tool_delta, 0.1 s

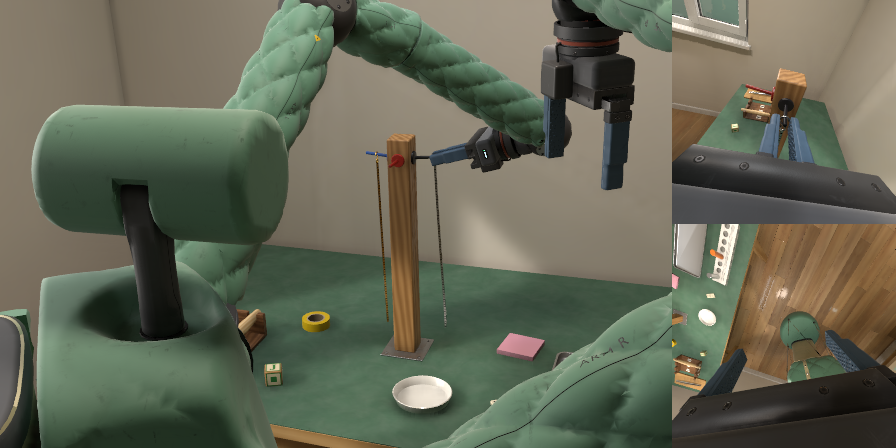R 252 315 930, 0 100 0, 28 0 -96, 110. L 164 520 1603, -89 29 35, 37 0 93, 13. Camera 944, -2 37 93, 100 6 0

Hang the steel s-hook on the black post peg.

R500500500500500500500 L500500509500500500497
